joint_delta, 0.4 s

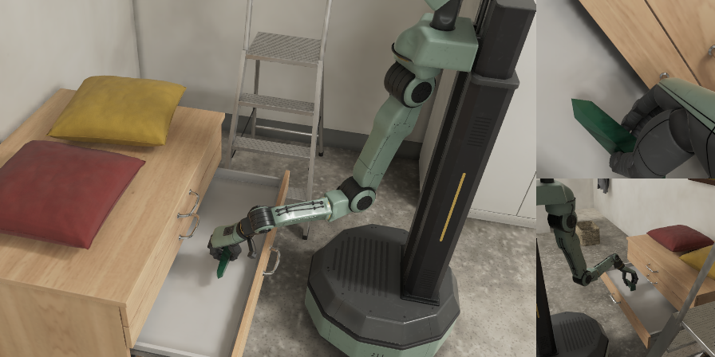R joints -34 10 85 -31 -70 32, 575 220 400, 0 -24 -97, 100 3 0, 23, tips 20 35 148, 26 76 150, 5 77 149, -16 77 145. Torso joints 318. Camera 249 1474 1756, 12 -78 -61, -98 -20 5

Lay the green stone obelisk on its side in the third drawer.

R498508413479564542485t501529490i500481493m500492497r500496499
